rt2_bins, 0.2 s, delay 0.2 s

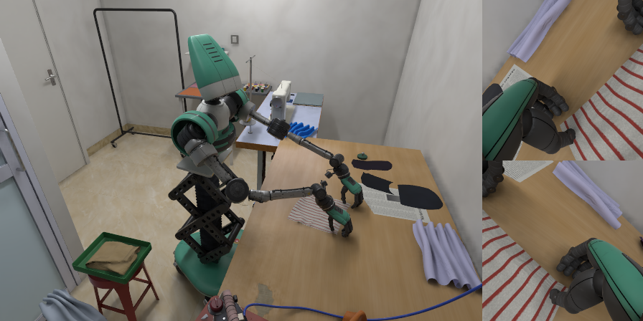R 673 -151 815, 1 1 -100, 100 5 1, 30, tips 15 25 124, 21 69 126, 4 70 126, -12 70 121, -28 72 110. L 708 49 815, 1 0 -100, -91 42 -1, 30, tips 15 -24 124, 21 -68 126, 4 -69 126, -13 -69 122, -27 -72 109. Base. Camera 616 -1192 1731, -30 81 -51, 94 34 -1

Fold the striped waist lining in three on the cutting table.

0 126 128 128 128 128 128 194 128 131 127 128 124 128 128 124 128 128 125 128 128 125 128 126 129 128 128 128 128 195 129 125 129 128 131 128 128 132 128 128 132 128 128 131 128 128 128 128
